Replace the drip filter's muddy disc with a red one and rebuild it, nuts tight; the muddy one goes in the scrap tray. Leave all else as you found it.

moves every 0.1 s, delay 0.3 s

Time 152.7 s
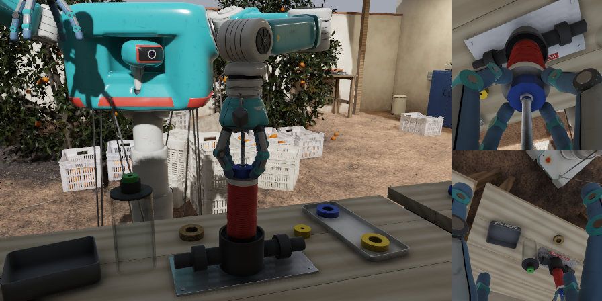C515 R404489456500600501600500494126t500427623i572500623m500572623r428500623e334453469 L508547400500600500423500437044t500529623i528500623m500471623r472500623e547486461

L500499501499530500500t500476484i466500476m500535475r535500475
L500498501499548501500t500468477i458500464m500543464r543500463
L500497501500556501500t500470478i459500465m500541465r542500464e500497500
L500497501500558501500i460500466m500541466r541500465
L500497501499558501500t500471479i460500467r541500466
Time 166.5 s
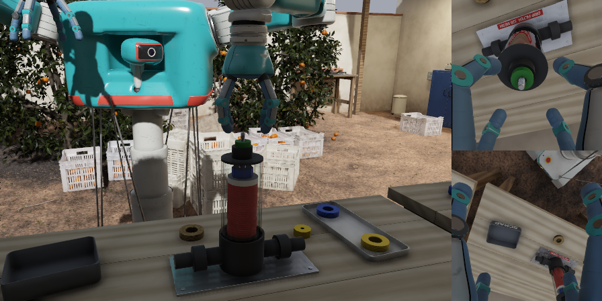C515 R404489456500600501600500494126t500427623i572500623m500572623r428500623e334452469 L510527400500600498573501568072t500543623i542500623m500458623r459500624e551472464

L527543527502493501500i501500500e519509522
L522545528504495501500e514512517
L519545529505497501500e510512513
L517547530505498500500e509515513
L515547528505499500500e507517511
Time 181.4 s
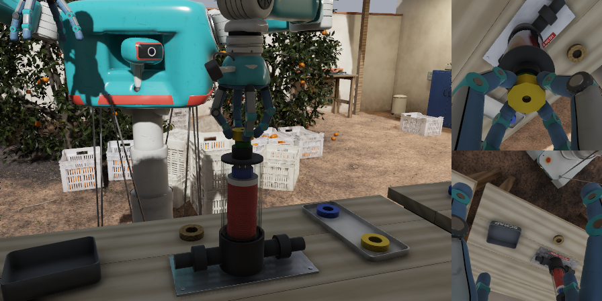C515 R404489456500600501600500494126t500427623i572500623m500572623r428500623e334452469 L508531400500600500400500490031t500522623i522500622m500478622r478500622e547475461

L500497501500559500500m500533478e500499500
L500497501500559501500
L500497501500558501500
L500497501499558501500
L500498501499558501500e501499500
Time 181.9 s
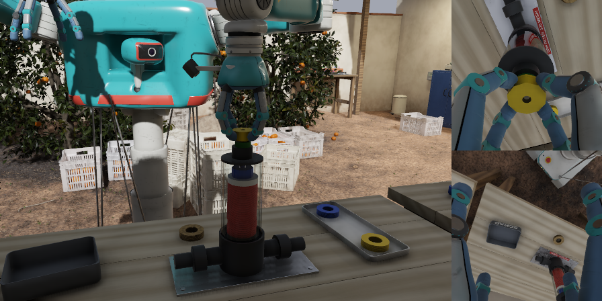C515 R404489456500600501600500494126t500427623i572500623m500572623r428500623e334452469 L508531400500600500446500584030t500521622i521500622m500479622r479500622e547476461

L500498501500558501500
L500497501500558501500
L500497501500558501500
L500498501500558501500e499498499
L500498501500558500500
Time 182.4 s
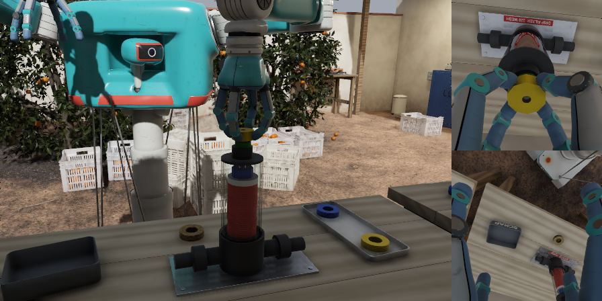C515 R404489456500600501600500494126t500427623i572500623m500572623r428500623e334452469 L508531400500600500541500591030t500521622i521500622m500479622r479500622e547476461

L500497501499558500500
L500497501500558501500
L500498501500558501500
L500498501500558501500e500497500
L500497501500558501500i467499478r532499479
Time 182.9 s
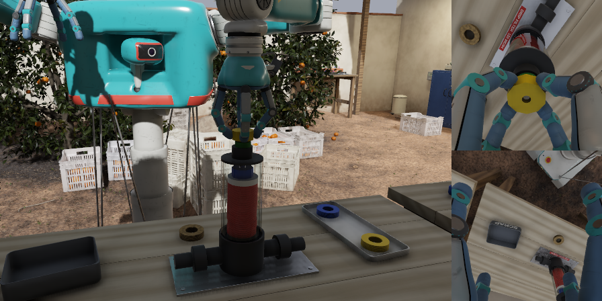C515 R404489456500600501600500494126t500427623i572500623m500572623r428500623e334452469 L508531400500600500600500504030t500521622i521500622m500479622r479500622e547476461

L500497501499558501500i467499478r532499478
L500498501499558501500i467499478r532499478
L500498501500558500500i467499478r532499478
L500497501500558500500i467499478r532499478
L500497501500545501500i467499479r532499479e500497500
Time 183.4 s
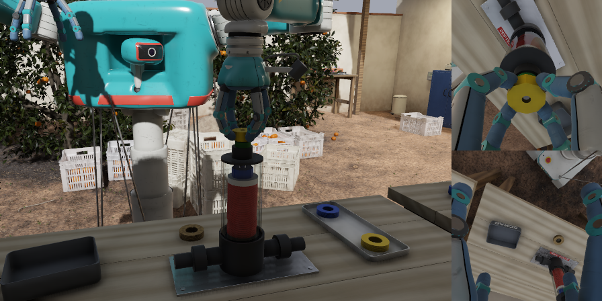C515 R404489456500600501600500494126t500427623i572500623m500572623r428500623e334452469 L508531400500600500549500413030t500521622i521500622m500479622r479500622e547477461

L500497501500521501500i467498479r532498479
Li467498478r532498478
L500497501500501500500i467498478r532498478
Li467498478r532498478
Li467498479r532498479
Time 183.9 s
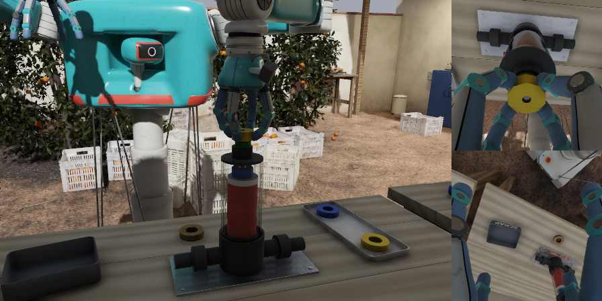C515 R404489456500600501600500494126t500427623i572500623m500572623r428500623e334452469 L508531400500600500457500410030t500521622i521500622m500479622r479500622e547477461

Li467498479r532498479
Li467498478r532498478
L500496502i467498478r532498478
Li467498479r532498478
Li467498479r532498479
Li467498479r532498479
Li467498478r532498478
Lt500483491i474498485m500527485r526498485
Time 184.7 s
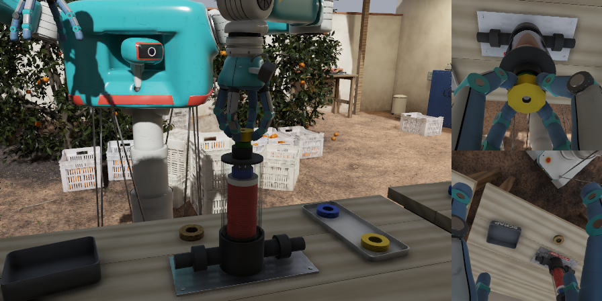C515 R404489456500600501600500494126t500427623i572500623m500572623r428500623e334452469 L508531400500600500456500410030t500521622i521500622m500479622r479500622e547477461

L500496502500498500500t500494497i490499496m500510496r510499496
L500496502500495500500t500501500i501500500m500499500r499500500
L500497502500492500500t500502500i502500500m500498500r498500500
L500497501500485500500t500503500i503500500m500497500r497500500
L500498501500468499500t500503500i503500500m500497500r497500500
L500499501500451499500
L500499501500444499500i503500500m500498500r497500500
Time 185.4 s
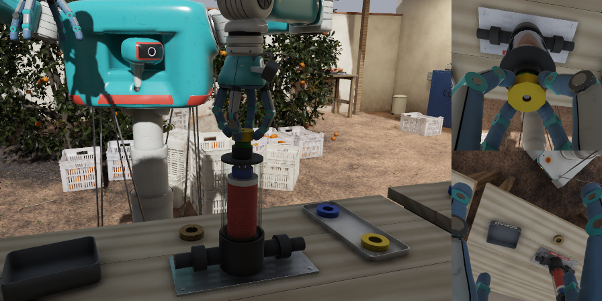C515 R404489456500600501600500494126t500427623i572500623m500572623r428500623e334452469 L508531400500600500466500406035t500524622i524500623m500476623r476500623e547477461

L500499501500443499500t500501500m500497500r497500500e500498500
L500499501500443500500t500502500i502500500
L500498501500442500500
L500499502501442499500i501500500r499500500
L500499501501442499500m500499500e499497499
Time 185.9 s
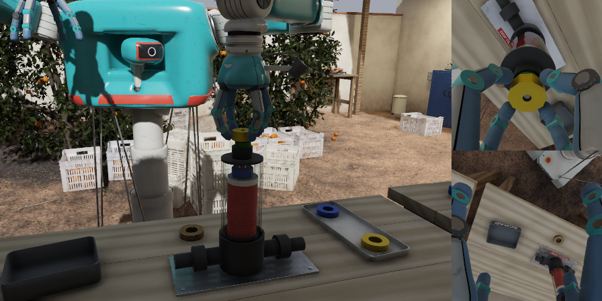C515 R404489456500600501600500494126t500427623i572500623m500572623r428500623e334452469 L508531400500600500547500412040t500527622i527500623m500474623r473500623e547477461

L500498501500442499500i501500500
L500498501500442499500
L500498501500443500500
L501499501500442500500
L501499501500442499500e500497499
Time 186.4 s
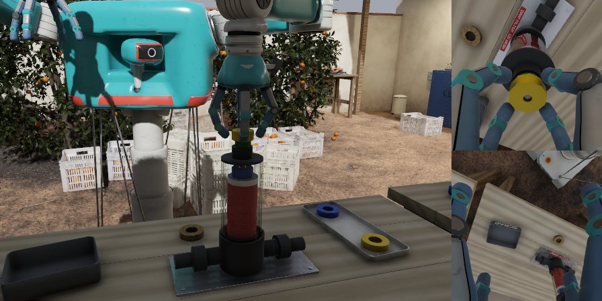C515 R404489456500600501600500494126t500427623i572500623m500572623r428500623e334452469 L508530400500600500599500513044t500529622i529500623m500471623r471500623e547476461

L500499501501442499500
L500498501500443500500
L500498501500443500500
L500498501500442499500
L500499501500442499500e500497499
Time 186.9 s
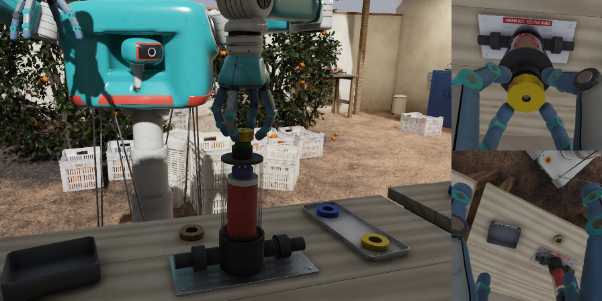C515 R404489456500600501600500494126t500427623i572500623m500572623r428500623e334452469 L508531400500600500534500594044t500529622i529500623m500471623r471500623e547476461

L500499501500442499500
L500498501500442500500
L500498501500442500500
L500498501500443499500e500498499
L500498501501442499500
